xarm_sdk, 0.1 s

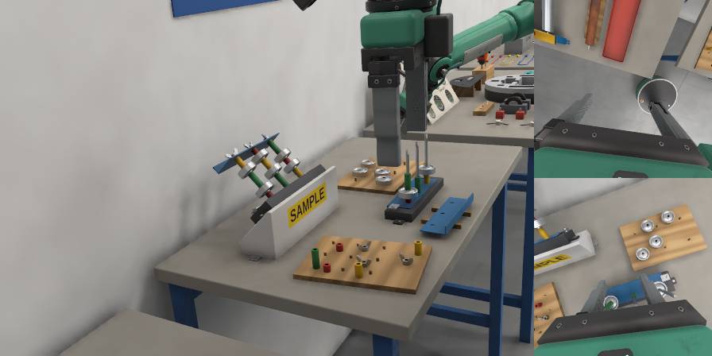R 624 -345 196, 45 -11 -89, -26 -97 -1, 61. L 392 579 453, 0 0 -100, 0 -100 0, 110. Base. Camera 264 1134 611, 43 -84 -32, -90 -43 -10
right.set_servo_cartesian([623.8, -344.5, 195.8, -179.6, -27.6, -15.1])
right.set_gripper_position(472)
left.set_servo_cartesian([392.5, 579.3, 452.8, 179.9, 0.1, 0.0])
left.set_gripper_position(850)
base.move(0.0, 0.0, 0.0)

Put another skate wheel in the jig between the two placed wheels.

right.set_servo_cartesian([652.5, -396.1, 165.8, -179.7, -27.8, -16.6])
left.set_servo_cartesian([392.4, 579.0, 453.0, 180.0, 0.0, 0.0])
base.move(-0.2, 0.0, 0.0)
